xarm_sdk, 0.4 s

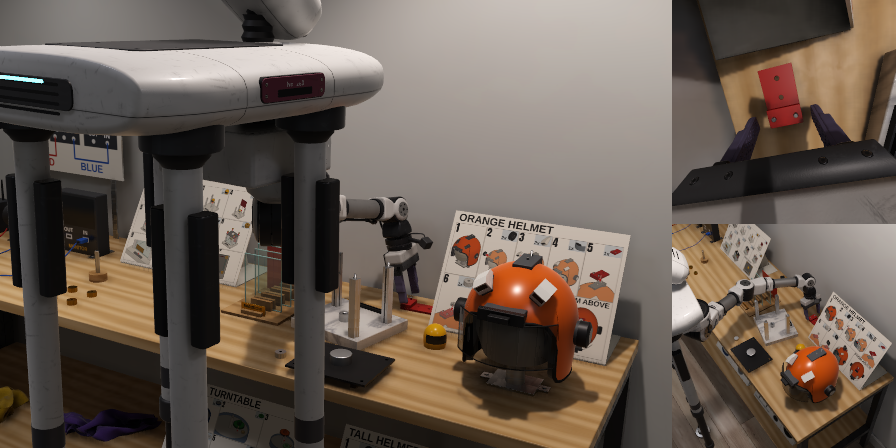R 904 111 38, 4 -24 -97, -99 -15 0, 72. Base. Camera -840 -854 752, 80 55 -26, 57 -82 2
arm.set_servo_cartesian([904.5, 110.8, 38.1, -179.9, -14.2, -81.6])
arm.set_gripper_position(556)
base.move(0.0, 0.0, 0.0)

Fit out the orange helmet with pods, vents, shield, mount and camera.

arm.set_servo_cartesian([904.4, 106.7, 18.4, -179.8, -14.2, -81.6])
base.move(-0.2, 0.1, 0.0)
